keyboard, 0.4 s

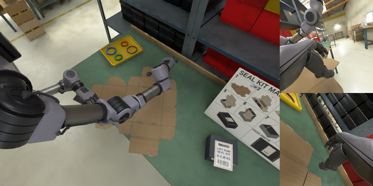R 133 785 656, 35 91 24, 17 -31 93, 56, tips 15 13 124, 24 84 126, 5 84 125, -14 84 122, -36 85 109. L -320 781 372, 20 79 -58, -78 49 39, 60, tips 15 -10 125, 24 -85 126, 5 -85 125, -14 -85 122, -36 -85 110. Base. Camera 841, -5 85 52, 100 6 0

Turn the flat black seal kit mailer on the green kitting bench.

R> f8 x5 thumb 0 5 0 index 0 -5 0 middle 0 -4 0 ring 0 -5 0 little 1 -5 0 L> f9 s16 x7 thumb 0 -5 0 index 0 4 0 middle 0 5 0 ring 0 5 0 little 2 5 0
